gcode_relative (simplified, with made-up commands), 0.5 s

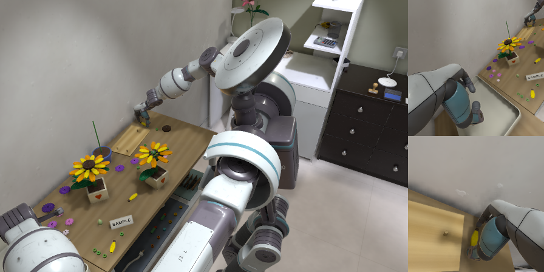R 789 -595 20, 0 0 -100, 92 -38 0, 39, tips 22 18 153, 21 101 155, 9 54 93. L 602 439 352, 0 0 -100, -87 49 0, 14, tips 24 -34 133, 26 -82 135, 9 -54 93. Base. Camera -88 828 1271, 24 -73 -64, -95 -31 0

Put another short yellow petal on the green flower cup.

T1 G91 G1 X0.5 Y-0.3 Z0.3 A0.0 B0.0 C0.0 S31.3
T1 M100 (thumb) -0.1 3.9 0.1
T1 M100 (index) 0.9 -2.8 0.0
T1 M100 (middle) 0.0 0.0 -3.1
